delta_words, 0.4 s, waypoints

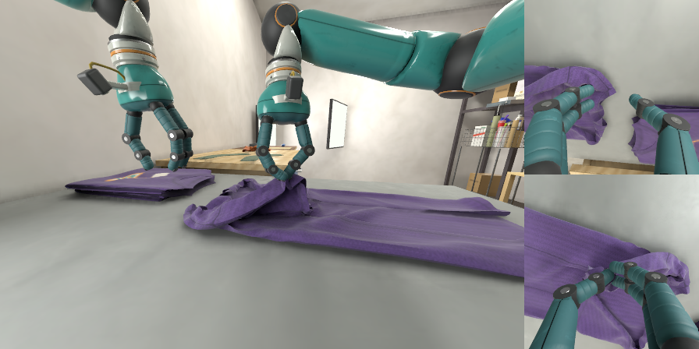R 39 61 299, 2 99 -14, -99 0 -12, 0, tips 0 -5 141, 12 5 144, -12 6 144. L -180 41 312, 9 99 8, -96 7 27, 49, tips 0 34 146, 12 -33 147, -12 -33 147. Base. Head -26 12. Camera 166, 0 21 98, 100 0 0

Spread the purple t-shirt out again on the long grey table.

R left 4 down 1 away 26 tipnear 2 ccw 5t500522486i500481490m500480490 L right 0 open 1t500500500i500500500m500500500 B500501500
